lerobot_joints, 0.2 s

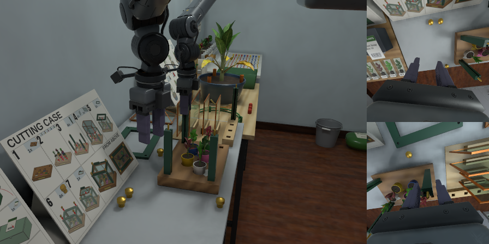R joints 77 24 -118 93 -57 -13 -22, 417 -128 167, -1 0 -100, -1 -100 0, 40. L joints 88 51 -118 108 -62 -10 -56, 410 287 247, 0 0 -100, -35 -94 0, 42. Torso joints 658. Base. Camera 182 961 571, 20 -90 -38, -97 -23 3
{"right_j1.pos": 77.1, "right_j2.pos": 23.7, "right_j3.pos": -118.2, "right_j4.pos": 92.6, "right_j5.pos": -57.1, "right_j6.pos": -12.8, "right_j7.pos": -21.5, "right_grip.pos": 43, "left_j1.pos": 87.6, "left_j2.pos": 51.5, "left_j3.pos": -118.2, "left_j4.pos": 108.1, "left_j5.pos": -61.7, "left_j6.pos": -10.2, "left_j7.pos": -56.1, "left_grip.pos": 45, "t1.pos": 658.1, "forward.pos": 0.0, "left.pos": 0.0, "turn_left.pos": 0.0}

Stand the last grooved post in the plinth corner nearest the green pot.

{"right_j1.pos": 77.8, "right_j2.pos": 24.1, "right_j3.pos": -117.8, "right_j4.pos": 93.6, "right_j5.pos": -57.8, "right_j6.pos": -12.7, "right_j7.pos": -21.1, "right_grip.pos": 43, "left_j1.pos": 87.6, "left_j2.pos": 51.5, "left_j3.pos": -118.2, "left_j4.pos": 108.1, "left_j5.pos": -61.6, "left_j6.pos": -10.2, "left_j7.pos": -56.1, "left_grip.pos": 45, "t1.pos": 658.2, "forward.pos": -0.2, "left.pos": -0.1, "turn_left.pos": 0.0}
